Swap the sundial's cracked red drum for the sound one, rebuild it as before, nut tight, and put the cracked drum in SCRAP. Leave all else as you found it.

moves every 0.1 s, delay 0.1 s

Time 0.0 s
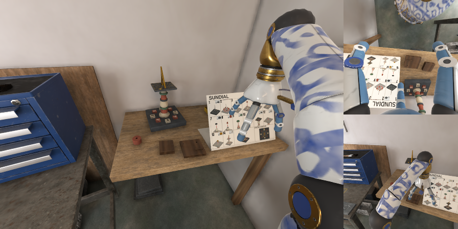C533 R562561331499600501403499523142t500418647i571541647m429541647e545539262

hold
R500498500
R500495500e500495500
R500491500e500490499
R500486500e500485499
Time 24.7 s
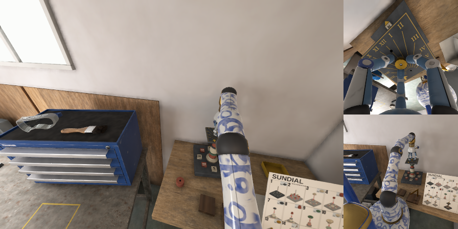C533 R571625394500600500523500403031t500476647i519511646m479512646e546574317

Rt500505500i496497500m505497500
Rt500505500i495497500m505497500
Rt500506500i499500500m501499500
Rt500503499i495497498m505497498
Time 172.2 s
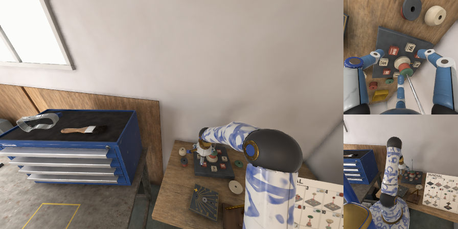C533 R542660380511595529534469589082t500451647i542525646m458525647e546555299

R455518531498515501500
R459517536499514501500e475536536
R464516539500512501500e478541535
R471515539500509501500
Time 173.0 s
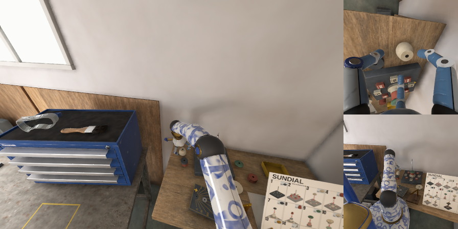C533 R515672406517596521559473576082t500451647i542525646m458525647e530582321

hold
hold
R501500500
hold
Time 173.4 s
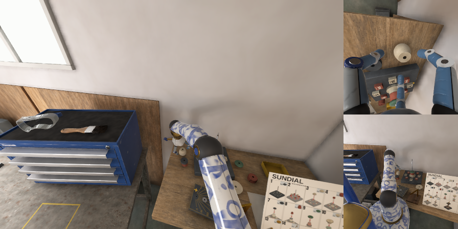C533 R515672406517596522559473576082t500451647i542525646m458525647e530582321

hold
hold
R502509502
R503518505499500501500
R504524506
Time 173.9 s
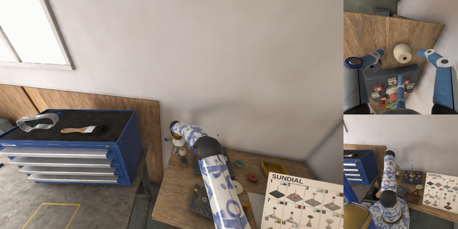C533 R516676407516596521559473576082t500451647i542525646m458525647e530584323

R505526506
R504524505
R503520505t500503500i498498500m502498500
R502511503501500499500t500505500i496497500m504497500
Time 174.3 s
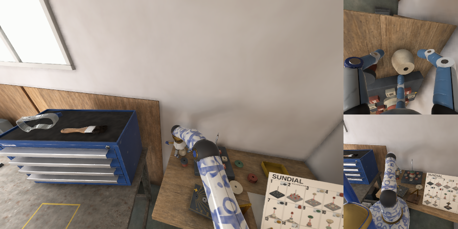C533 R518686409516597520559474576081t500451647i542525646m458524647e530591326

R501504500502500499500t500505500
Rt500505500i496498500m504498500
R500499500501500499500t500505500i496498500m505498500
R500500500502500499500t500505500i496498500m504498500
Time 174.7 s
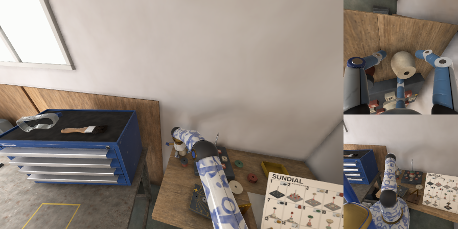C533 R518687410517596522559472576070t500458647i538522647m463522647e529591326

R500500500502500499500t500505500i496498500m504497500
R500500499502500499500t500505500i496498500m504497500
R500500500501500499500t500505500i496498500m505497500
R500500500501500498500t500505500i496498500m505498500
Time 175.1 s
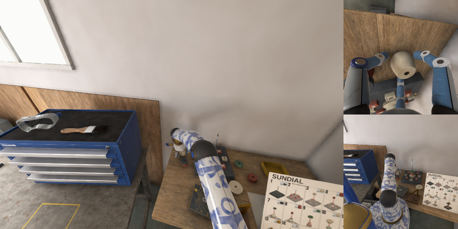C533 R518687410519595525558469575059t500464647i533519647m467519647e528590325

R500500500502500498500t500505500i496497500m500500499
R499500500502500499500t500505500i496497500m499501500
R500500499502500499500t500505500i500501500
R500500500502500498500t500505500i501501500
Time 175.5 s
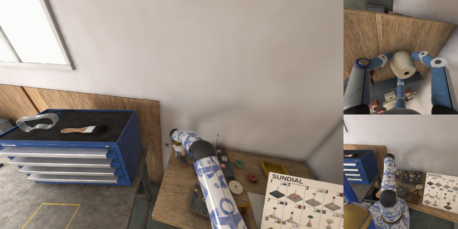C533 R518687410521594527558466574054t500469647i531518647m467519647e527589324

R500500500503500498500t500505498i492496498m508496498
R500500500503500498500t500516493i477486491m523487491
R500500499502500498500t500525487i465480481m535480482
R500500499502500498500t500528486i463479478m537478479
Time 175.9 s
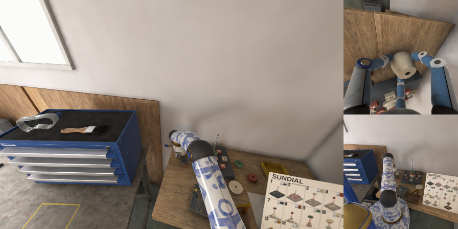C533 R518687410524592531557461573048t500473645i529516646m469518646e525588323

R500500500502500498500t500526487i464480479
hold
R499500500501500500500
Ri465481479
